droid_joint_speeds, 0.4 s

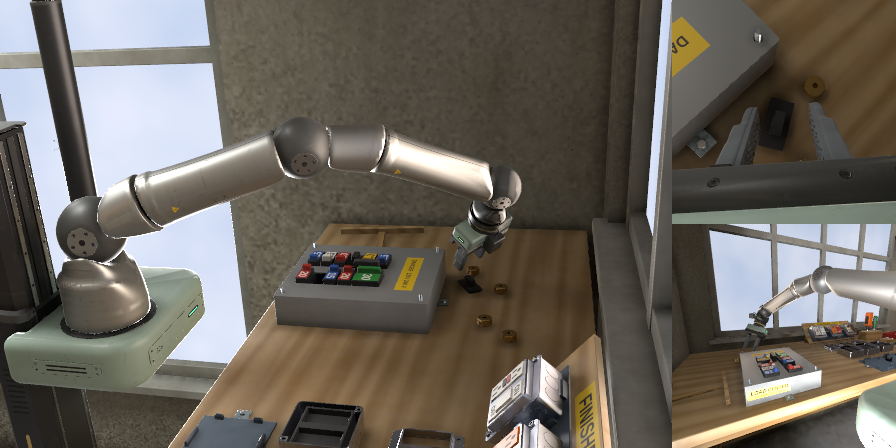R joints -13 67 20 50 16 71 54, 630 360 68, -29 48 -83, 65 73 20, 44. Torso joints 550. Camera 779 -1079 703, -26 90 -36, 97 25 -7

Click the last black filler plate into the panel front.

[-0.23, -0.18, -0.11, 0.14, -0.62, -0.18, -0.94, 0.60, 0.000]
